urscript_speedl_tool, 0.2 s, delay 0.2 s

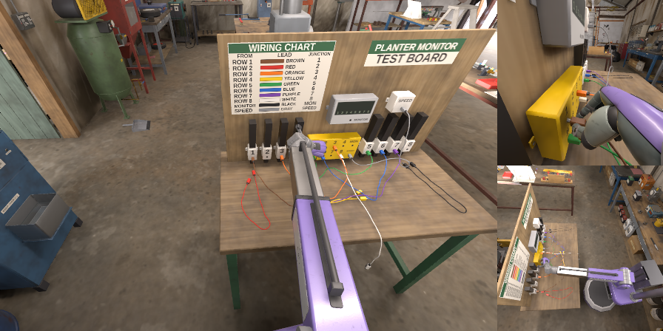R 340 709 898, 12 79 60, 99 -10 -7, 0, tips 15 40 121, 16 64 122, 7 33 70, -8 28 65, -16 31 56. Base. Camera 1692, 0 67 74, 100 0 0

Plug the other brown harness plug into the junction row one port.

speedl(in_tool([0.015, -0.006, 0.009, 0.05, -0.03, 0.18]), a=5)
rq_move(255)
set_thumb([0.000, 0.000, 0.000])
set_index([0.000, 0.000, 0.000])
set_middle([0.000, 0.000, 0.000])
set_ring([0.000, 0.000, 0.000])
set_little([0.000, 0.000, 0.000])
set_base([0.000, 0.000, 0.00])
